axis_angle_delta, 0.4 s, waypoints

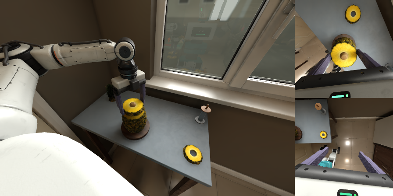R 402 -282 413, 0 0 -100, 0 -100 0, 128. L 395 292 181, 0 0 -100, 96 -28 0, 109. Base. Head 33 40. Camera 142 46 523, 65 41 -64, 54 -84 0

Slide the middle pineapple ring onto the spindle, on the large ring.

right position: -0.1 0.0 0.0
left position: 0.0 0.0 -2.2; rotation: 0.90 -0.44 0.05 0.9; gripper: 10.7
base: 0.0 0.0 0.0
head: -0.7 0.0
